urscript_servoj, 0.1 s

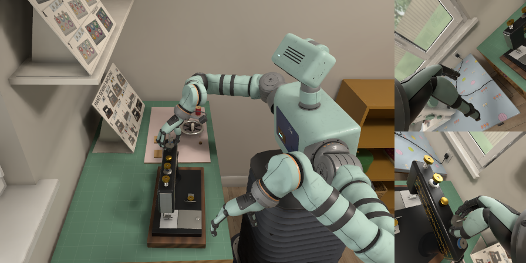R joints 80 49 -46 116 93 -113 97, 519 -78 252, 0 0 -100, 97 25 0, 28, tips 13 20 104, 20 59 105, 5 60 105. L joints 14 93 31 125 122 -106 74, 413 363 343, 0 0 -100, -100 0 0, 81, tips 13 10 103, 18 -89 104, 3 -90 105. Torso joints 189. Base. Camera 604 809 966, -16 -79 -59, -98 18 3
servoj([1.3944, 0.8529, -0.8055, 2.0222, 1.6304, -1.9703, 1.6896]) # right
rq_move(168) # right
set_thumb([0.013, 0.020, 0.104]) # right
set_index([0.020, 0.059, 0.105]) # right
set_middle([0.005, 0.060, 0.105]) # right
servoj([0.2501, 1.6259, 0.5495, 2.1885, 2.1304, -1.8587, 1.2964]) # left
rq_move(0) # left
set_thumb([0.013, 0.010, 0.103]) # left
set_index([0.018, -0.089, 0.104]) # left
set_middle([0.003, -0.090, 0.105]) # left
set_torso([0.189])
set_base([0.000, 0.000, 0.0000])

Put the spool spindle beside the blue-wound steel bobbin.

servoj([1.3892, 0.8501, -0.8074, 2.0217, 1.6220, -1.9668, 1.6878]) # right
rq_move(214) # right
set_thumb([0.013, 0.023, 0.104]) # right
set_index([0.020, 0.058, 0.104]) # right
set_middle([0.005, 0.058, 0.104]) # right
set_base([0.000, 0.000, 0.0002])
